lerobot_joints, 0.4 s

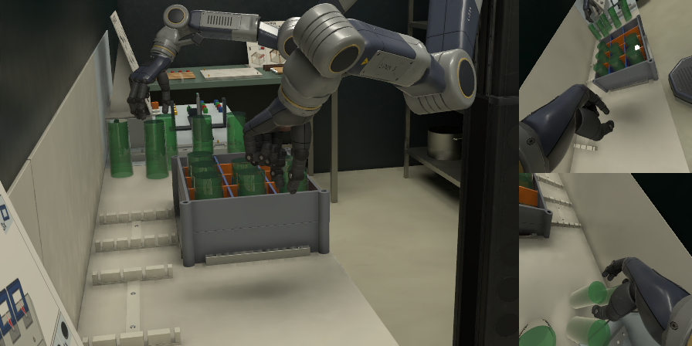R joints 31 51 -24 48 49 -74 -55, 638 -307 166, 0 0 -100, 77 64 0, 61, tips 15 9 124, 24 85 125, 7 85 125, -10 40 66, -21 39 59. L joints 53 49 -16 56 51 -109 -93, 465 455 192, 0 0 -100, -42 91 0, 5, tips 15 -32 124, 16 -61 125, 6 -43 74, -10 -40 66, -21 -39 60. Torso joints 723. Base. Camera 653 1382 475, -15 -95 -27, -99 17 -3
{"right_j1.pos": 30.9, "right_j2.pos": 51.3, "right_j3.pos": -24.2, "right_j4.pos": 48.3, "right_j5.pos": 48.5, "right_j6.pos": -74.0, "right_j7.pos": -55.1, "right_grip.pos": 64, "right_thumb_x.pos": 15.3, "right_thumb_y.pos": 8.7, "right_thumb_z.pos": 124.2, "right_index_x.pos": 23.7, "right_index_y.pos": 85.0, "right_index_z.pos": 125.2, "right_middle_x.pos": 6.7, "right_middle_y.pos": 84.9, "right_middle_z.pos": 125.4, "right_ring_x.pos": -10.2, "right_ring_y.pos": 39.9, "right_ring_z.pos": 65.8, "right_little_x.pos": -21.3, "right_little_y.pos": 39.5, "right_little_z.pos": 59.1, "left_j1.pos": 53.4, "left_j2.pos": 48.9, "left_j3.pos": -16.3, "left_j4.pos": 56.1, "left_j5.pos": 50.9, "left_j6.pos": -109.4, "left_j7.pos": -93.4, "left_grip.pos": 6, "left_thumb_x.pos": 15.1, "left_thumb_y.pos": -32.0, "left_thumb_z.pos": 123.7, "left_index_x.pos": 15.8, "left_index_y.pos": -61.4, "left_index_z.pos": 125.1, "left_middle_x.pos": 6.1, "left_middle_y.pos": -43.5, "left_middle_z.pos": 73.9, "left_ring_x.pos": -10.0, "left_ring_y.pos": -40.4, "left_ring_z.pos": 65.8, "left_little_x.pos": -21.4, "left_little_y.pos": -38.8, "left_little_z.pos": 59.6, "t1.pos": 722.6, "forward.pos": 0.0, "left.pos": 0.0, "turn_left.pos": 0.0}

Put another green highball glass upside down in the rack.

{"right_j1.pos": 29.9, "right_j2.pos": 49.8, "right_j3.pos": -23.7, "right_j4.pos": 43.5, "right_j5.pos": 48.9, "right_j6.pos": -69.4, "right_j7.pos": -59.1, "right_grip.pos": 48, "right_thumb_x.pos": 15.4, "right_thumb_y.pos": 20.6, "right_thumb_z.pos": 124.2, "right_index_x.pos": 23.6, "right_index_y.pos": 78.8, "right_index_z.pos": 125.3, "right_middle_x.pos": 5.7, "right_middle_y.pos": 79.0, "right_middle_z.pos": 124.4, "right_ring_x.pos": -10.2, "right_ring_y.pos": 40.9, "right_ring_z.pos": 63.8, "right_little_x.pos": -21.3, "right_little_y.pos": 39.5, "right_little_z.pos": 58.1, "left_j1.pos": 53.4, "left_j2.pos": 48.9, "left_j3.pos": -16.3, "left_j4.pos": 56.1, "left_j5.pos": 50.9, "left_j6.pos": -109.4, "left_j7.pos": -93.4, "left_grip.pos": 5, "left_thumb_x.pos": 15.1, "left_thumb_y.pos": -31.8, "left_thumb_z.pos": 123.7, "left_index_x.pos": 14.9, "left_index_y.pos": -60.4, "left_index_z.pos": 124.9, "left_middle_x.pos": 6.5, "left_middle_y.pos": -43.5, "left_middle_z.pos": 73.4, "left_ring_x.pos": -10.0, "left_ring_y.pos": -40.3, "left_ring_z.pos": 65.8, "left_little_x.pos": -21.4, "left_little_y.pos": -38.9, "left_little_z.pos": 59.2, "t1.pos": 722.6, "forward.pos": 0.1, "left.pos": 0.0, "turn_left.pos": 0.0}
